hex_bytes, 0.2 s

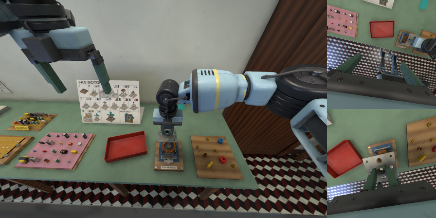R 17 407 297, 1 100 0, 100 -1 -4, 27. L -201 144 239, 0 100 0, 100 0 -3, 110. Base. Head 2 42. Camera 607, 0 67 74, 100 0 0

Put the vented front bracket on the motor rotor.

800800800800800800CE98008008008008008000007F578E7EE800800
